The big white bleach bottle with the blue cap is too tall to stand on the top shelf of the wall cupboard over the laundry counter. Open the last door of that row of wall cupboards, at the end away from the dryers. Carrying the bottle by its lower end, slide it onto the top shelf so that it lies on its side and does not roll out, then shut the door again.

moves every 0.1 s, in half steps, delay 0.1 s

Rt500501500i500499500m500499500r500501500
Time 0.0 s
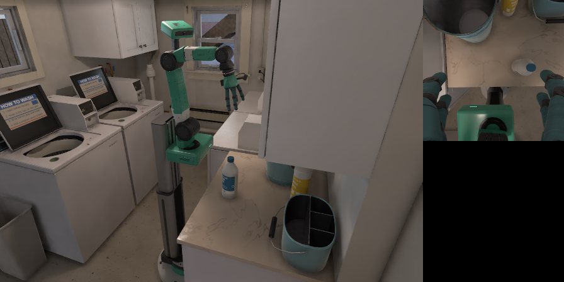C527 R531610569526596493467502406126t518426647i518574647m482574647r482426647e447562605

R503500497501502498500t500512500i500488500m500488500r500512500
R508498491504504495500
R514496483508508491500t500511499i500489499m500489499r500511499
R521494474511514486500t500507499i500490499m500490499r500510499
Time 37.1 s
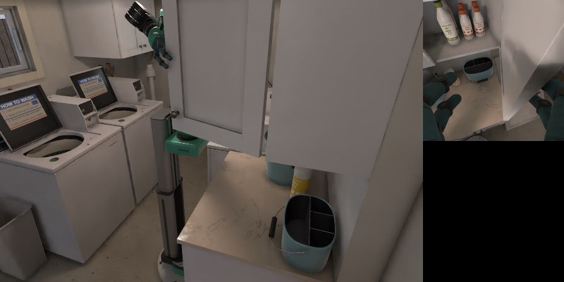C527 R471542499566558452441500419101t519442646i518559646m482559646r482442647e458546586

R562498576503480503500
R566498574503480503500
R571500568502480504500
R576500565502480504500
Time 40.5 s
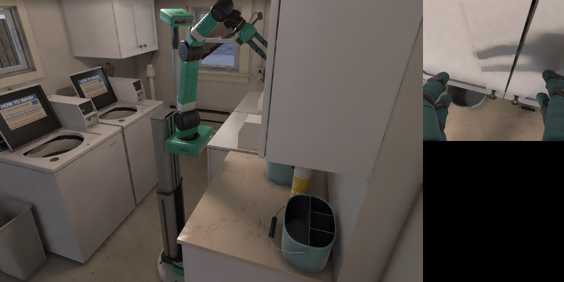C527 R557542532576565494493500400126t519430647i518577646m482574646r482426647e474547584

R412500514501496511500t500497499
R416500514500494510500
R426500512500494510500
R447500508
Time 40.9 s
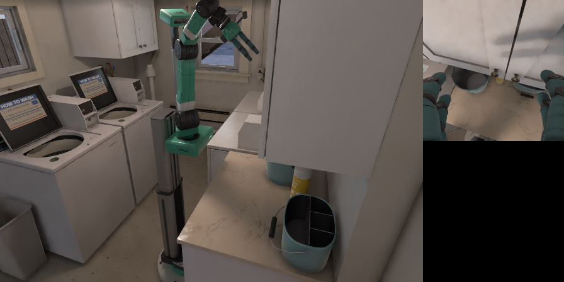C527 R540542535571570497496500400126t519426646i518574646m482574647r482426647e468546589

R468500505501498506500
R485500503
hold
hold
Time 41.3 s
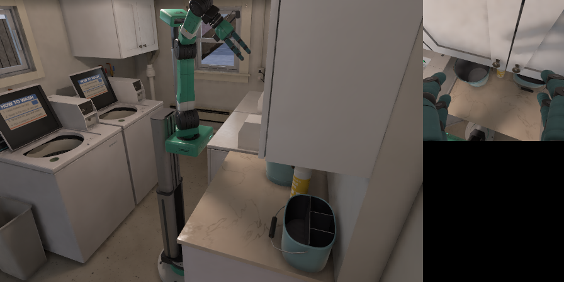C527 R533542537569572498497500400126t519426646i518574646m482574647r482426647e467546590

hold
hold
hold
hold
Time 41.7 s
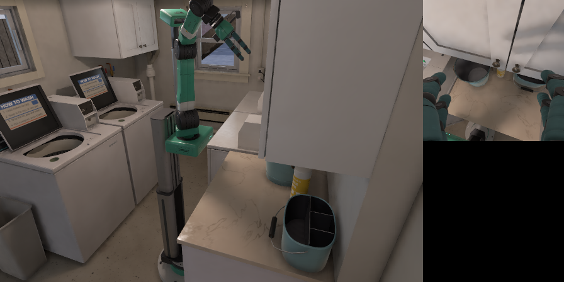C527 R534542536569572498498500400126t519426646i518574646m482574647r482426647e467546590

hold
hold
hold
hold
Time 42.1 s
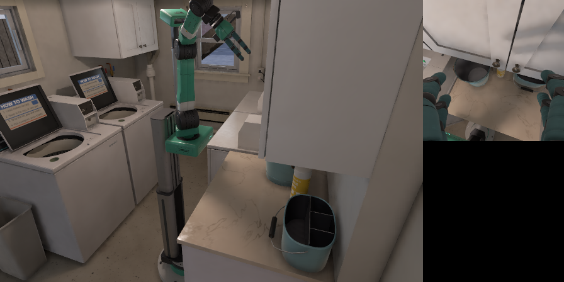C527 R534542536569572498498500400126t519426646i518574646m482574647r482426647e467546590

hold
hold
hold
hold
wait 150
done
